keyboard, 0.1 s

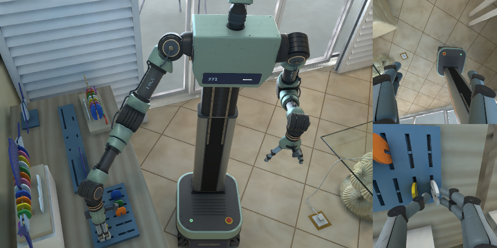R -304 1291 637, 8 98 -19, 36 -21 -91, 17, tips 0 -18 146, 12 16 146, -12 16 147. L 462 1156 919, 0 100 0, -100 0 -1, 126, tips 0 75 145, 12 -74 147, -12 -74 147. Base. Camera 1375, 2 72 70, 100 -3 0

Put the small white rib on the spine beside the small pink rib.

R> x17 thumb 0 5 -3
